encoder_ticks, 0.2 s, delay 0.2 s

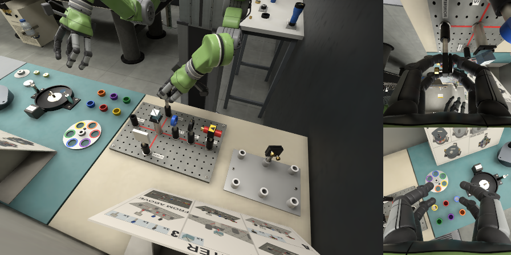R joints -7 -30 93 70 125 120 -115, 558 -197 241, 59 -16 -79, -26 -97 0, 50, tips 18 -33 147, 18 33 147, -18 33 147, -18 -33 147. L joints 9 -25 75 69 165 147 -43, 465 92 134, 9 -64 -77, 99 10 3, 13, tips 19 14 146, 18 -15 146, -18 -15 146, -18 15 146. Torso joints 719. Base. Camera 889 378 586, -56 -24 -79, -41 91 1
1968,1710,3105,2850,3475,3418,737,50,18,-33,147,18,33,147,-18,33,147,-18,-33,147,2145,1762,2904,2830,3923,3715,1557,13,19,14,146,18,-15,146,-18,-15,146,-18,15,146,719,0,0,2048

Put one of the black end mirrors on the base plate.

1968,1710,3105,2850,3475,3418,737,51,18,-34,146,18,33,147,-18,34,147,-18,-33,147,2143,1778,2852,2865,3925,3713,1560,1,18,-1,139,20,5,137,-16,5,137,-16,-5,137,719,0,0,2048
